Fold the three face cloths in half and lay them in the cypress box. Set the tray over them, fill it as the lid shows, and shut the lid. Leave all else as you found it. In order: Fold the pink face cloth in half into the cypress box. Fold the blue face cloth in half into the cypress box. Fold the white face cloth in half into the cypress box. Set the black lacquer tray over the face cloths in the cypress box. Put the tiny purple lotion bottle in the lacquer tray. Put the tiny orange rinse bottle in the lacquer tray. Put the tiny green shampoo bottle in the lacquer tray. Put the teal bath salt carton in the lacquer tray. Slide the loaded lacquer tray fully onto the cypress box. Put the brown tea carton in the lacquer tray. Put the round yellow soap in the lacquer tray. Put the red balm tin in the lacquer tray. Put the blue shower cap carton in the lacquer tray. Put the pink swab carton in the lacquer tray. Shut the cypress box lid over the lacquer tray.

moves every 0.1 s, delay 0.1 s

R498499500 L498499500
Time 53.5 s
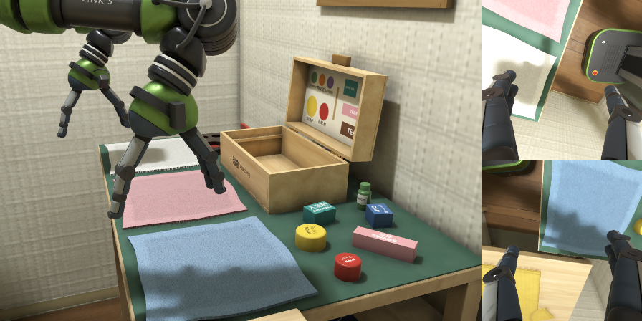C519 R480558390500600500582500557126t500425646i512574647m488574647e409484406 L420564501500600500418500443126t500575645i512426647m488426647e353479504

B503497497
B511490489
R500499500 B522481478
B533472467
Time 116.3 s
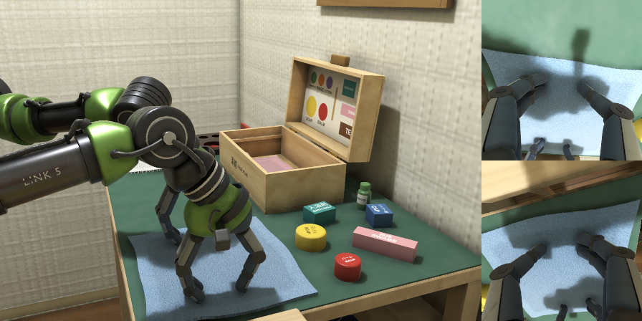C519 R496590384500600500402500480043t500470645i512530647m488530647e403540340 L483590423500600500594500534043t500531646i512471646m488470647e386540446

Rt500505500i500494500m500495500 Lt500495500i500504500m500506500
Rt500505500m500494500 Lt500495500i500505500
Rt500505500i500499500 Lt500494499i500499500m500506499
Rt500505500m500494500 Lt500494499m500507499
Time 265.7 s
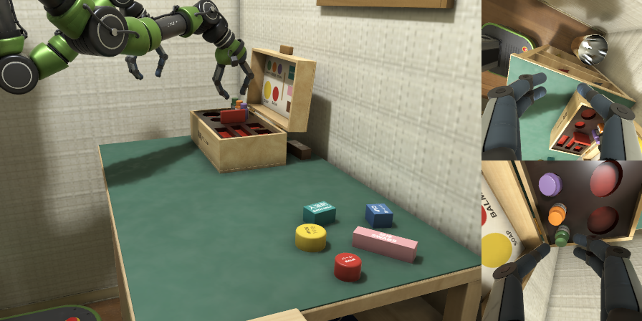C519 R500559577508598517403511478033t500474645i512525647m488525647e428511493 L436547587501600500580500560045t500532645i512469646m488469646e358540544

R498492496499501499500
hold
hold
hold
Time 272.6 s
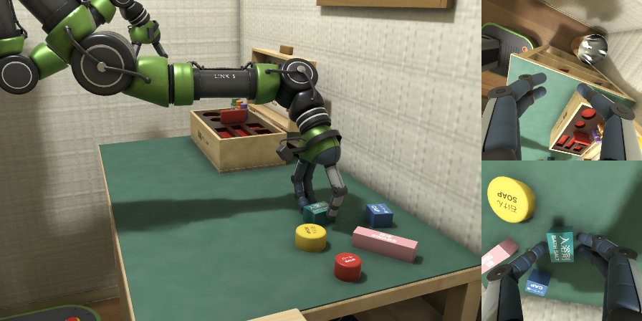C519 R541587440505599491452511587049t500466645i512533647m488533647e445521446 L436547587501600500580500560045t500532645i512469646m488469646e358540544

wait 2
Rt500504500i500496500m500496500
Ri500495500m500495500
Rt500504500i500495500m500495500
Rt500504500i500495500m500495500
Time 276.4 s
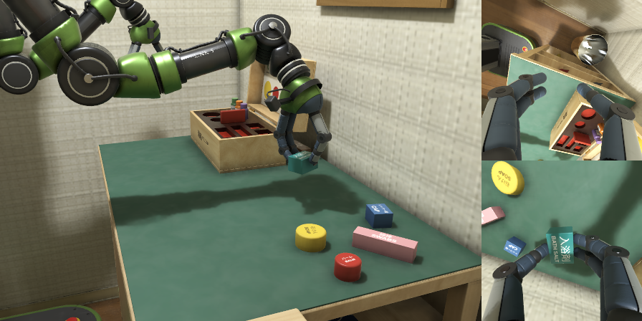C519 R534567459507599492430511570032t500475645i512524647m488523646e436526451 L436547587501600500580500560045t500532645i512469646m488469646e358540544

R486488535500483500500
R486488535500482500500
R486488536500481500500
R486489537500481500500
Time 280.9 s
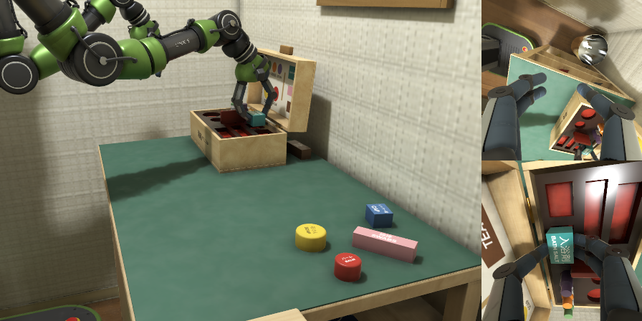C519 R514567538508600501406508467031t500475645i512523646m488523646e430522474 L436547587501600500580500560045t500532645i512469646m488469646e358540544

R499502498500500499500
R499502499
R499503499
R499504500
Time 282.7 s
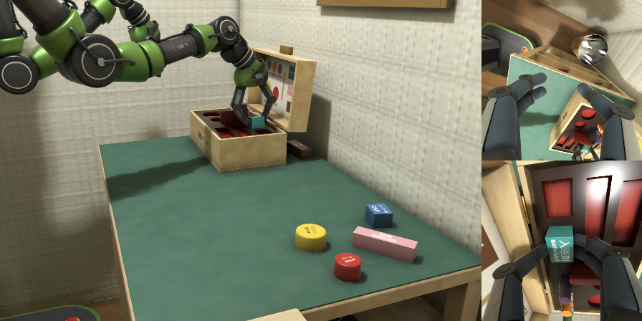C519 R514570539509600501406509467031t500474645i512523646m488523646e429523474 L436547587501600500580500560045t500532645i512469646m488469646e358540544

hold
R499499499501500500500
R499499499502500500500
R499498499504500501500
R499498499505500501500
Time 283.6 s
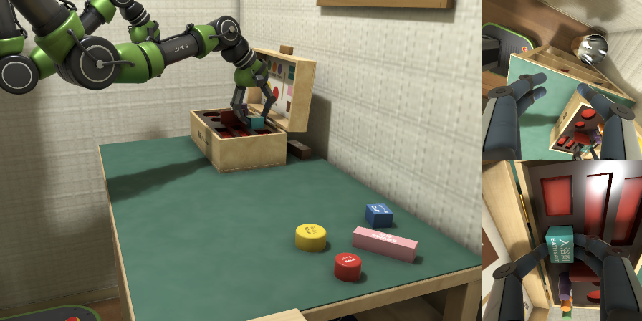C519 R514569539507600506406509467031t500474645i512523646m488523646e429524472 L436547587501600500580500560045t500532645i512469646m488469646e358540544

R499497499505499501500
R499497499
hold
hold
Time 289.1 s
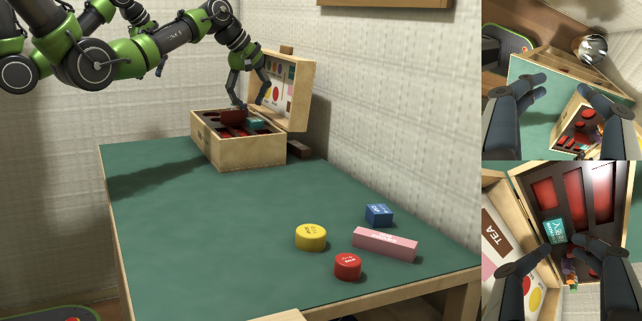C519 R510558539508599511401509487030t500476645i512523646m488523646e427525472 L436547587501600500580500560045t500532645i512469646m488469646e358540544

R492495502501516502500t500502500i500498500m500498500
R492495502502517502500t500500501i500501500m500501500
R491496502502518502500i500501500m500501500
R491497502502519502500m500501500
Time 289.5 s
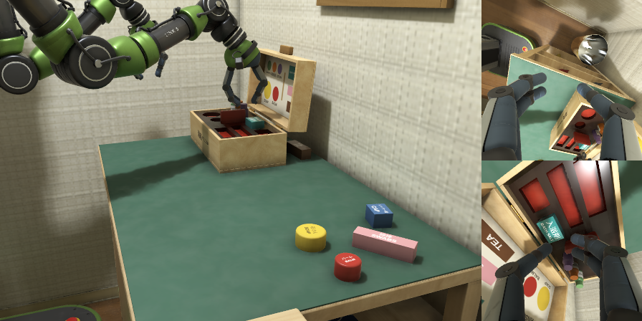C519 R508557540508599512400507505028t500477645i512522646m488522646e426524474 L436547587501600500580500560045t500532645i512469646m488469646e358540544

R492497502501519502500
R492497502501520502500
R492498503502520502500
R492498503502521502500
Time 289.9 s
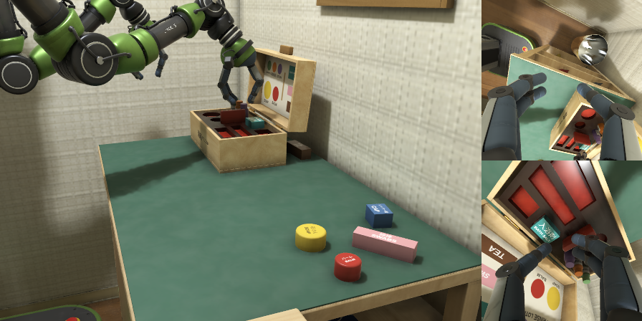C519 R505556541508599512403505525029t500476646i512523646m488523646e426523477 L436547587501600500580500560045t500532645i512469646m488469646e358540544

R493499503503521501500
R493499503503521501500
R493500504503521501500
R493501504502522501500
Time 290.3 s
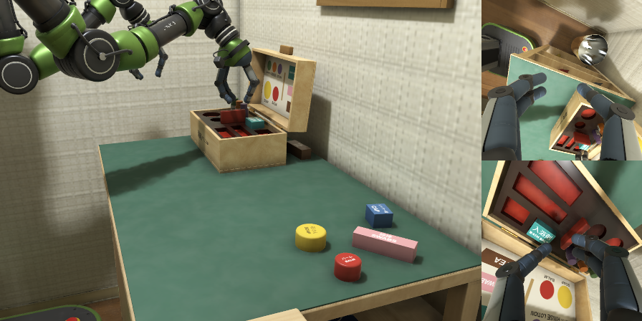C519 R503556542509599513411502546029t500476646i512523646m488523646e426521479 L436547587501600500580500560045t500532645i512469646m488469646e358540544

R493501504502522501500
R493502503502522501500
R493502503503521501500
R494502503503520501500
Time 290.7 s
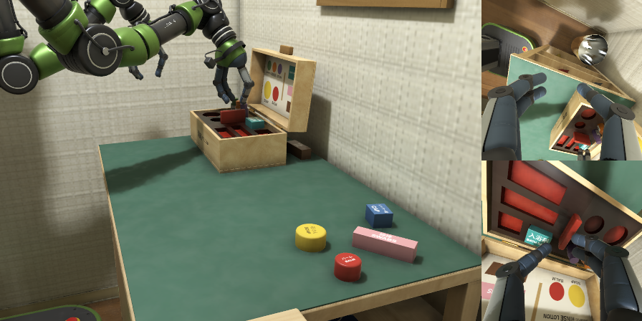C519 R501557544511599513424500565029t500476646i512523646m488523646e427519482 L436547587501600500580500560045t500532645i512469646m488469646e358540544

R494502503503520501500
R495503503503520501500
R496503502502519501500
R497503501502518501500
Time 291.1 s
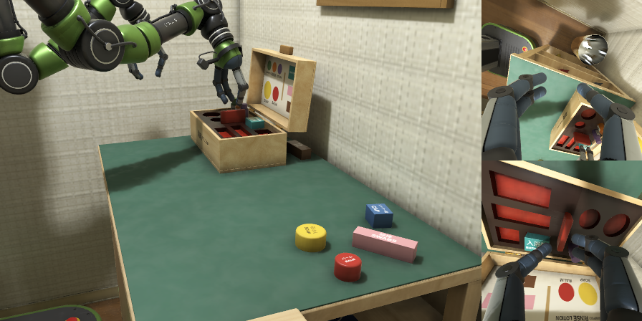C519 R500558545513598513440497580029t500476646i512523646m488523646e428517485 L436547587501600500580500560045t500532645i512469646m488469646e358540544

R498504501502517500500
R498506501502517500500
R499509501501516500500
R499512500500514500500
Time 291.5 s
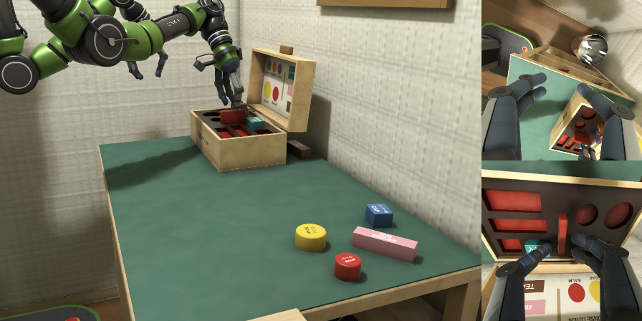C519 R499560546515598513456495590029t500476646i512523646m488523646e429515487 L436547587501600500580500560045t500532645i512469646m488469646e358540544

R500516500500511500500
R500518500500507500500
R501518500
R501518499
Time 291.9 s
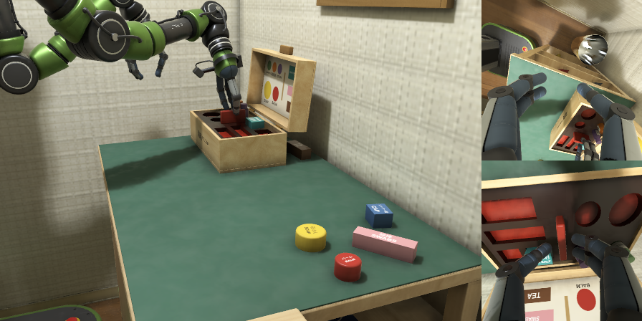C519 R499565546516598511467495594029t500476646i512523646m488523646e430513489 L436547587501600500580500560045t500532645i512469646m488469646e358540544

R500513499
hold
hold
hold
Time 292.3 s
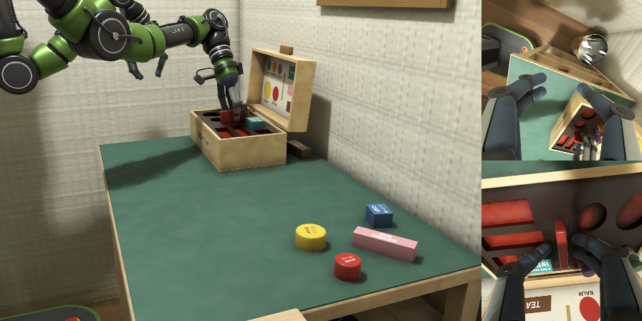C519 R500569546516598511467495594029t500476646i512523646m488523646e431512489 L436547587501600500580500560045t500532645i512469646m488469646e358540544

hold
Rt500505500i500496500m500496500
Rt500506500m500495500
Rt500506499i500496500
Rt500506500i500495500m500495500
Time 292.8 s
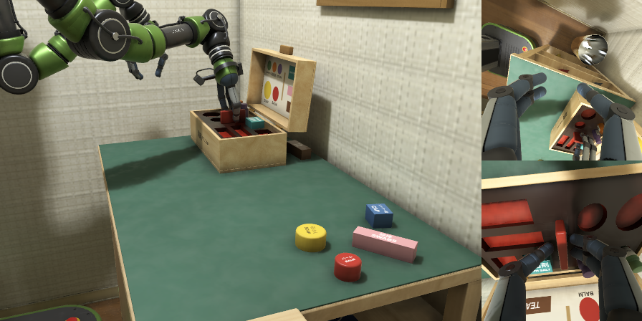C519 R500569546516598511467495594022t500481646i512520646m488519646e430513489 L436547587501600500580500560045t500532645i512469646m488469646e358540544

Rt500505500m500495500
Rt500505500i500495500m500495500
Rt500505500i500495500m500495500
Rt500505500i500495500m500495500
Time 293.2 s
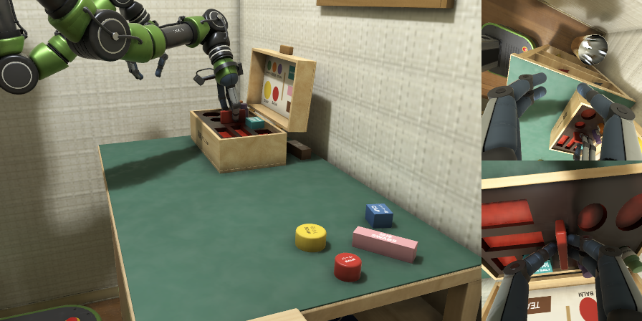C519 R500569546516598511467495594011t500486646i512515646m488514647e430513489 L436547587501600500580500560045t500532645i512469646m488469646e358540544

Rt500500499i500498500m500500499
Rt500512494i500491496m500491496
Rt500524486i500482491m500482491
Rt500531480i500476487m500475487
Rt500530481
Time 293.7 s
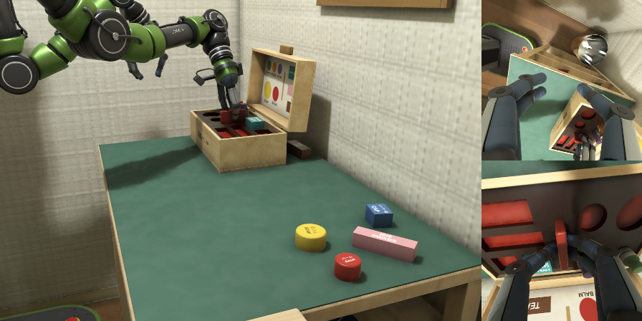C519 R500569546516598511467495594006t500489645i512512646m488513646e430513489 L436547587501600500580500560045t500532645i512469646m488469646e358540544

Rt500529482m500476488
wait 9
R499497499
hold
hold
hold
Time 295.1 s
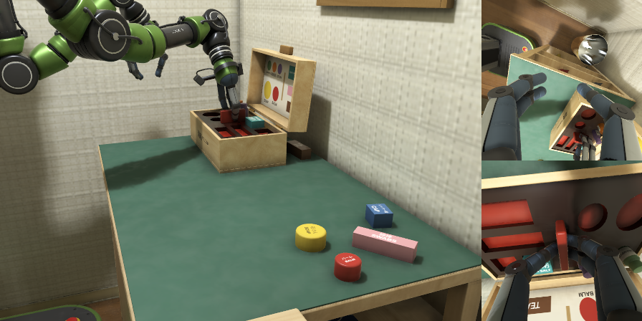C519 R500569546516598511467495594005t500490644i512512646m488512646e430513489 L436547587501600500580500560045t500532645i512469646m488469646e358540544

R500498496500501500500
R501498493
R503499490
R504499488t500528483i500476488
R505498486
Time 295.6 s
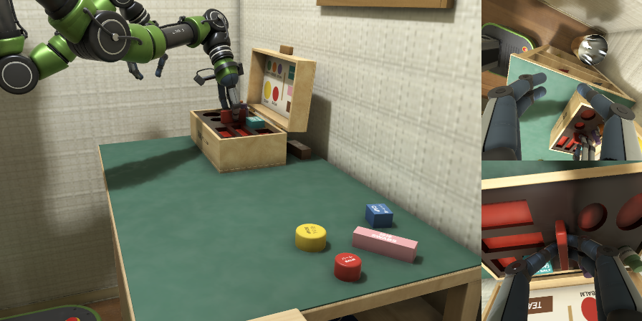C519 R500569545516598511468495595005t500490644i512512646m488512646e431513488 L436547587501600500580500560045t500532645i512469646m488469646e358540544

R507498483500501500500
R508498480
R509499478
R509499478500502500500t500527484i500475487m500474487
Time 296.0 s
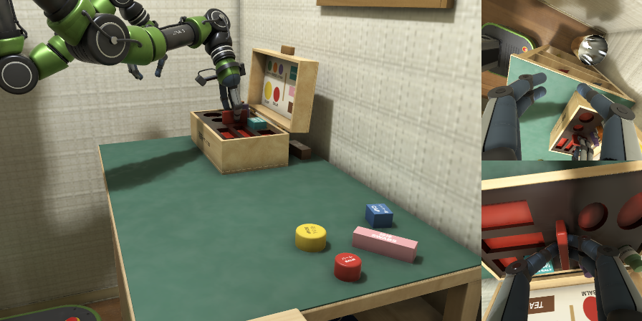C519 R501569542516598511468495595005t500490644i512513646m488513646e431515486 L435547587501600499580500560045t500532645i512469646m488469646e358540544

R509499478
R509499477
R509499477
R509498476500502499500
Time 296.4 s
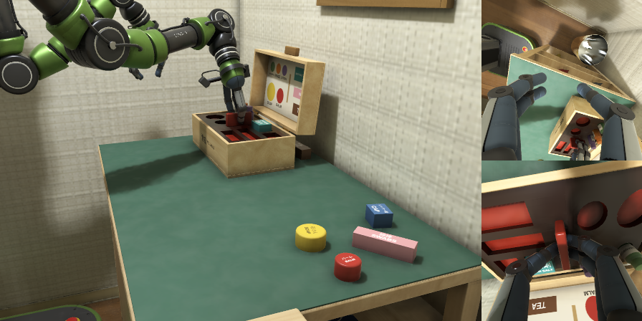C519 R504569536516598511469494595005t500491644i512512646m488514646e431517483 L436547587501600500580500560045t500532645i512469646m488469646e358540544

R510498475
R510498475
R510499475499502500500
R510499475
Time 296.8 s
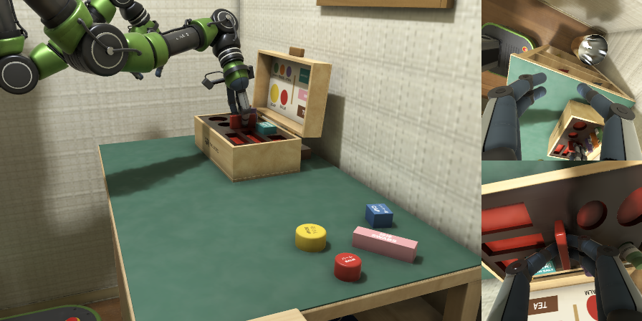C519 R507569530516598511469494595005t500491644i512512646m488514646e431519479 L436547587501600500580500560045t500532645i512469646m488469646e358540544

R510498476499502500500
R510498475
R510498476500502499500
R509499477500502499500
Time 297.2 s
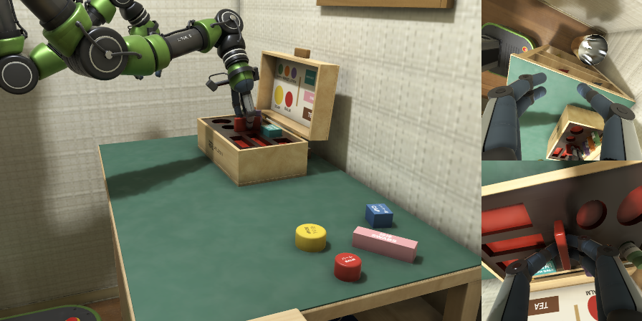C519 R510569524516598511470494595005t500491644i512512646m488514646e432520476 L436547587501600500580500560045t500532645i512469646m488469646e358540544

R508499477t500526485m500472486
R508499478
R507499480499502500500
R507499481
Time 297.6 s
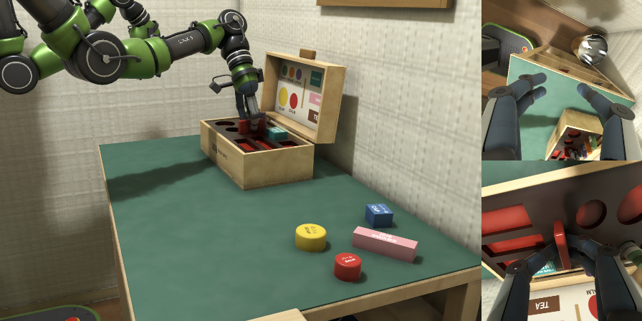C519 R512569518517598511471494596005t500491644i512512646m488514646e432522473 L436547587501600500580500560045t500532645i512469646m488469646e358540544

R507499482499503500500
R506498484
R505498486
hold
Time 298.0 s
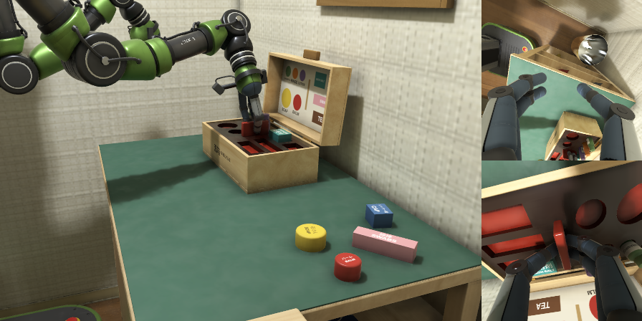C519 R514569514517598510472495596005t500490644i512512646m488514646e432522471 L436547587501600500580500560045t500532645i512469646m488469646e358540544

R502499492
hold
R501499495
hold
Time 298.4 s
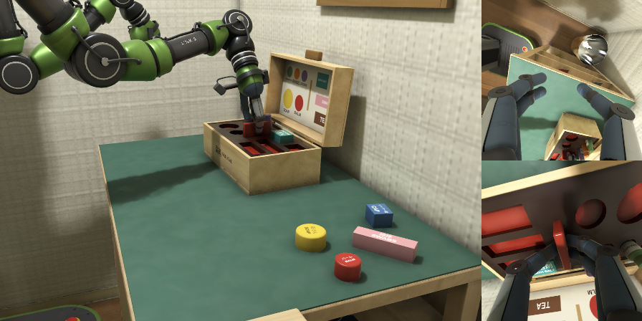C519 R515569512517598510473495596005t500490644i512512646m488514646e432522471 L436547587501600500580500560045t500532645i512469646m488469646e358540544

hold
hold
hold
hold
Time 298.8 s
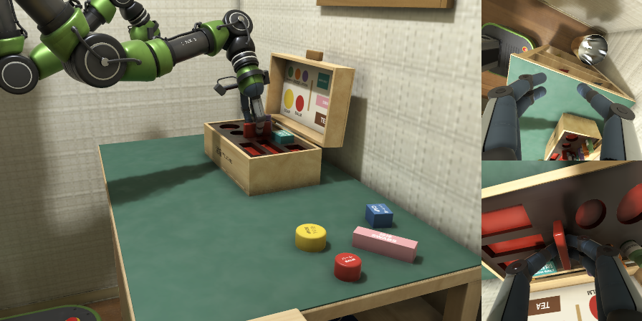C519 R515569512517598510473495596005t500490644i512512646m488514646e432522471 L436547587501600500580500560045t500532645i512469646m488469646e358540544

hold
R500498496
R501498494
R503498491500502500500
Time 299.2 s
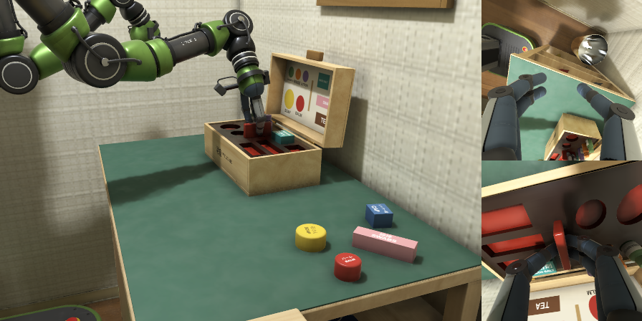C519 R515569512517598510473495596005t500490644i512512646m488514646e432523470 L436547587501600500580500560045t500532645i512469646m488469646e358540544

R504499488
R506499486
R507499483500503500500m500471485
R508499481
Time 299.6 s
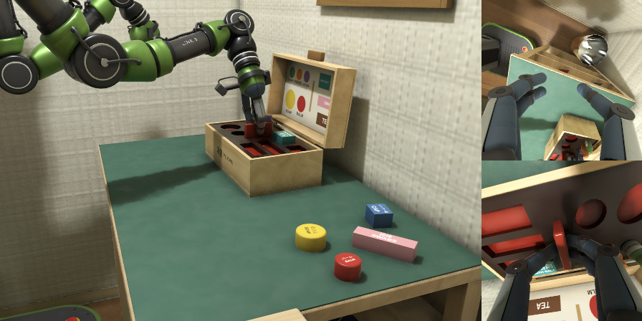C519 R516569510517598510474495596005t500490644i512512646m488514646e433523469 L435547587501600499580500560045t500532645i512469646m488469646e358540544

R508499479500503500500
R508499480500503499500
R508499479500503499500
R508499479500504499500
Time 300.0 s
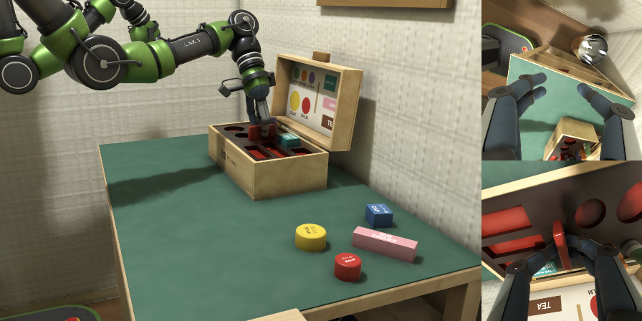C519 R518569505517598510475494597005t500490644i512512646m488514646e433523468 L436547587501600500580500560045t500532645i512469646m488469646e358540544

R508499478500504500500
R508499478
R509499477500504500500
R509499477
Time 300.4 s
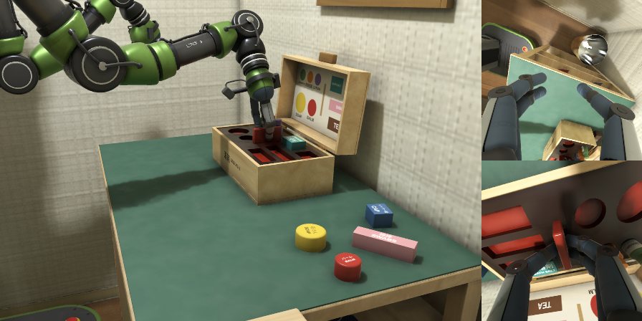C519 R520569500517598510478494597005t500490644i512512646m488514646e434524465 L436547587501600500580500560045t500532645i512469646m488469646e358540544

R508499478499504500500
R508499478499504500500
R508499478
R508499479500504500500
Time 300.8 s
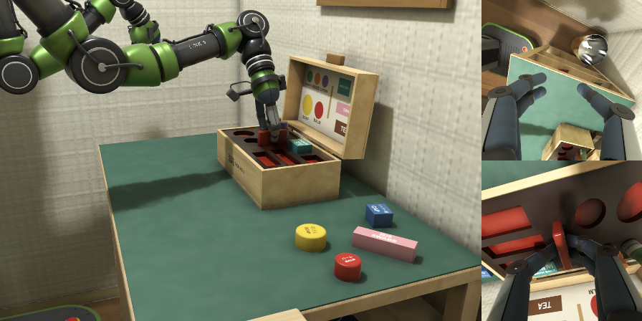C519 R523569494518598509480495598005t500490644i512511646m488514646e435524463 L436547587501600500580500560045t500532645i512469646m488469646e358540544

R508499479
R507499481500504500500
R507499481
R506499483t500525486m500470484
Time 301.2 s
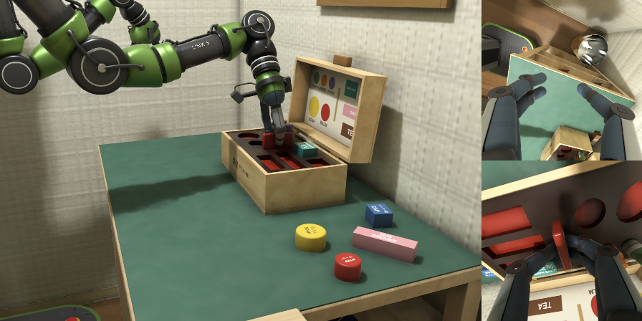C519 R525569488518598509483494598005t500490644i512511646m488514646e436524461 L436547587501600500580500560045t500532645i512469646m488469646e358540544

R506499484500503500500
R505499486
R504499487
hold
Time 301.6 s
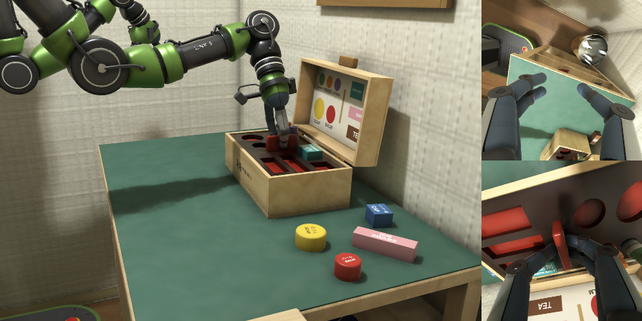C519 R527569484518598508484494599005t500490644i512511645m488514646e437524460 L436547587501600500580500560045t500532645i512469646m488469646e358540544

hold
hold
hold
Rt500520490i500482492m500477489
Rt500507497i500494498m500492497
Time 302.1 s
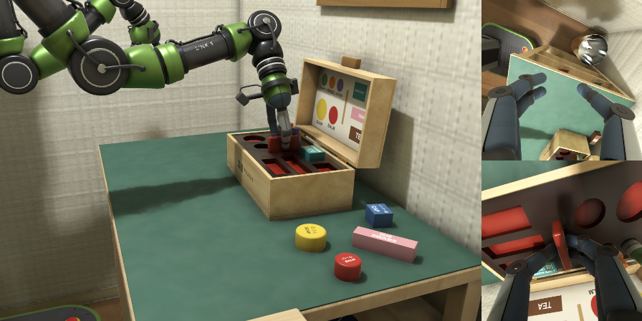C519 R528569483518598508485494599005t500490644i512511646m488514646e437524459 L436547587501600500580500560045t500532645i512469646m488469646e358540544

Rt500499500i500501500m500501500
Rt500498500i500502500m500502500
Rt500496500i500502500m500502500
Rt500495500i500502499m500502499
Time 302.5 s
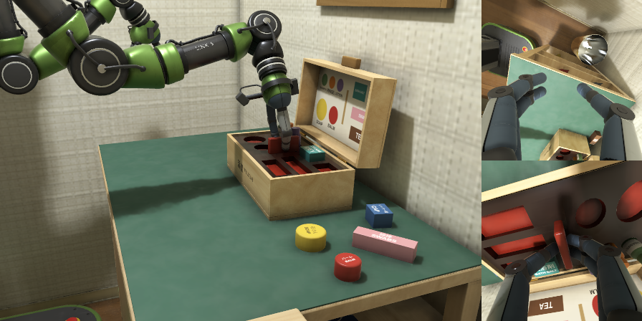C519 R528569482518598508485494599011t500488644i512515647m488518647e437524459 L436547587501600500580500560045t500532645i512469646m488469646e358540544

Rt500486500i500511499m500510499
Rt500487501i500513499m500511499
Ri500510500m500508500
Ri500504500m500501500
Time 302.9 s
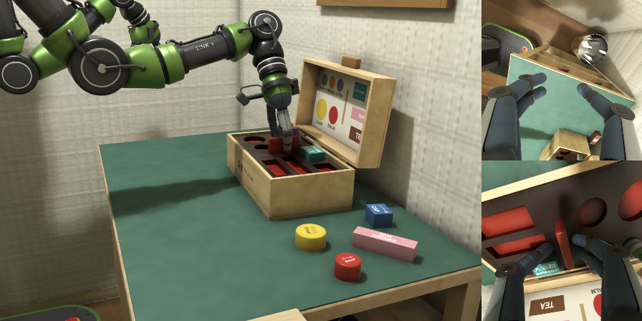C519 R528569482518598508486495599033t500476645i512525646m488528646e438524459 L436547587501600500580500560045t500532645i512469646m488469646e358540544

Rt500498500i500500501
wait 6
R499495500
R499490500500499499500
R499485500500497499500
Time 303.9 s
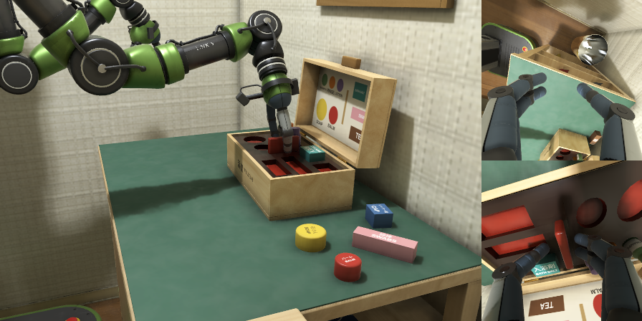C519 R528569482518598508486495599037t500473645i512527647m488527646e438524459 L436547587501600500580500560045t500532645i512469646m488469646e358540544

R499482500500496500500
R499481499500494500500
R499480498499492500500
R498480495499490500500
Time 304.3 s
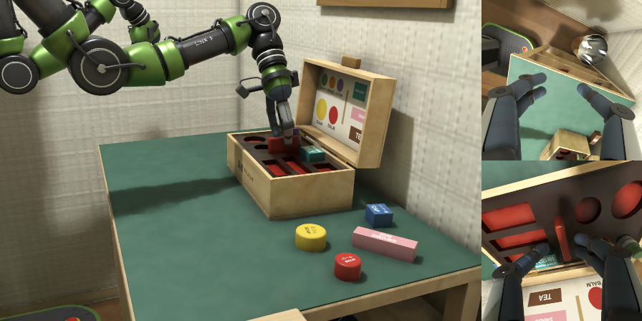C519 R528564482518598509482495598037t500473645i512527647m488527646e438524459 L436547587501600500580500560045t500532645i512469646m488469646e358540544

R498480492499489501500
R497481488499488501500
R497482486498487501500
R496484484498486501500
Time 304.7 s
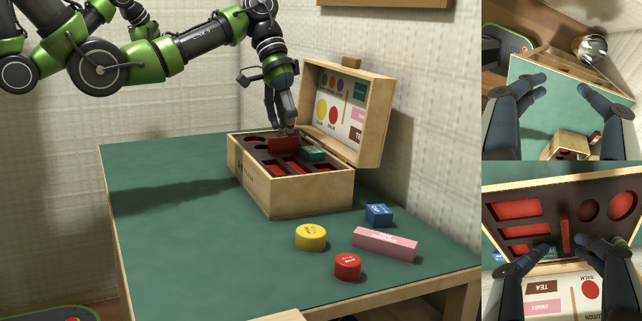C519 R528557480516598510470496595037t500473645i512527647m488527646e437525458 L436547587501600500580500560045t500532645i512469646m488469646e358540544

R496486482497485501500
R495488481497485502500
R494489479497485502500
R494489476497485502500
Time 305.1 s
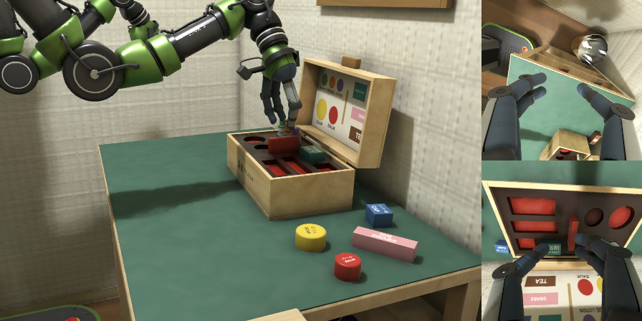C519 R527554475513599509457497590037t500473645i512527647m488527646e436526456 L436547587501600500580500560045t500532645i512469646m488469646e358540544

R493490475497484502500
R494491473497484502500
R494493472497484502500
R495494472497484502500
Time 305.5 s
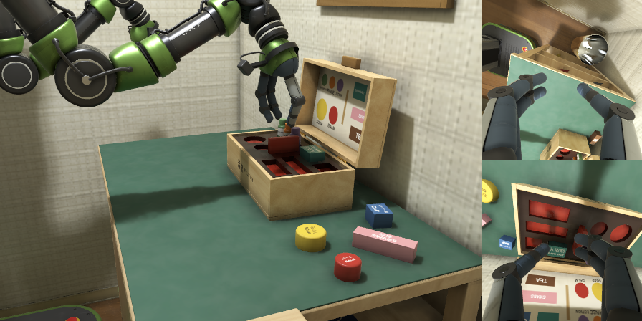C519 R525551468510599508443499582037t500473645i512527647m488527646e434528452 L436547587501600500580500560045t500532645i512469646m488469646e358540544

R496496471497485502500
R497498471497486502500
R498499471497487502500
R499500471497488502500
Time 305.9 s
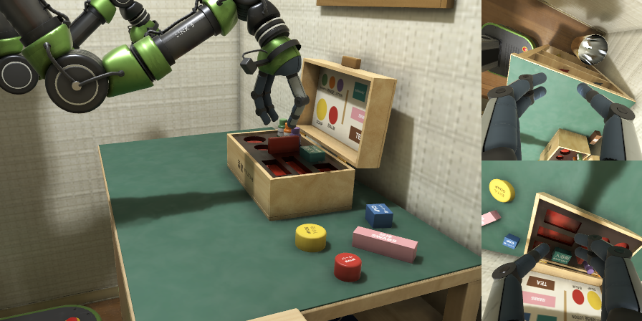C519 R524549459506600506430500572037t500473645i512527647m488527646e432529448 L436547587501600500580500560045t500532645i512469646m488469646e358540544

R500500471497488502500
R501501471497489501500
R501502472498489501500
R501502472498490501500
